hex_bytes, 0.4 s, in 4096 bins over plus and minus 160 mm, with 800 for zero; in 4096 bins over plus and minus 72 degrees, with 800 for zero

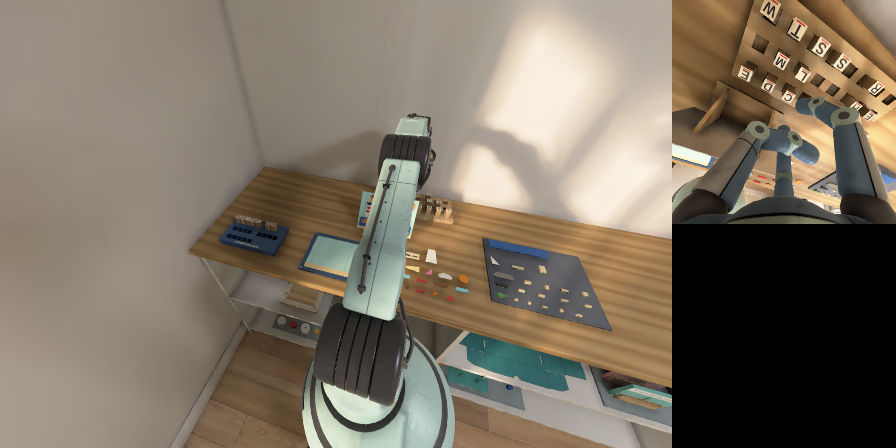R 263 609 786, 0 100 0, 97 0 -24, 35, tips 0 28 102, 21 12 147, -21 12 147. Base. Head -73 46. Camera 728, 0 72 70, 100 0 0

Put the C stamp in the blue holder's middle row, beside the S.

7F3810866800803808C07800800800800800800800800800800800800800800
